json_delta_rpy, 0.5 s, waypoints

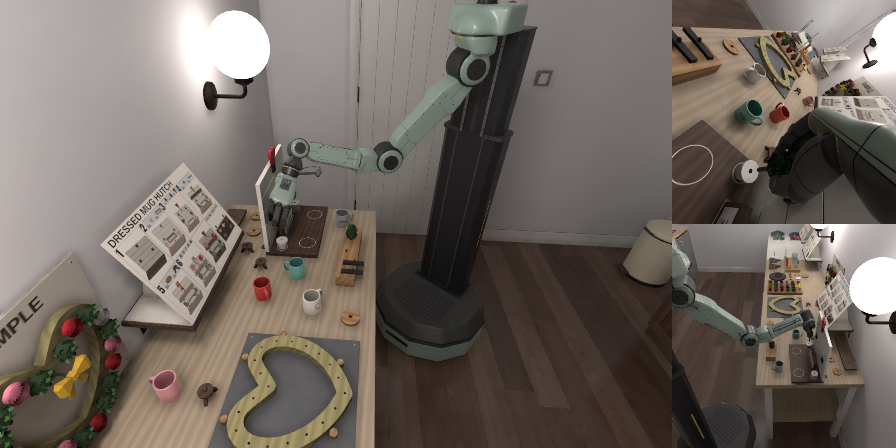R 706 -304 149, 19 -24 -95, 80 60 0, 31, tips 19 29 149, 32 79 150, 8 80 149, -13 52 68. Base. Camera 1325 604 896, -58 -58 -58, -71 71 -1

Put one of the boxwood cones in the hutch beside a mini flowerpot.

{"arm": {"position": {"x": 0.0, "y": -0.5, "z": -9.4}, "rotation": {"roll": 0.1, "pitch": -0.1, "yaw": 2.5}, "grip": 0.14, "thumb": {"thumb_x": 3.0, "thumb_y": 13.0, "thumb_z": -3.0}, "index": {"index_x": -2.0, "index_y": -8.0, "index_z": -2.0}, "middle": {"middle_x": 0.0, "middle_y": -5.0, "middle_z": -2.0}, "ring": {"ring_x": 0.0, "ring_y": 0.0, "ring_z": -1.0}}}
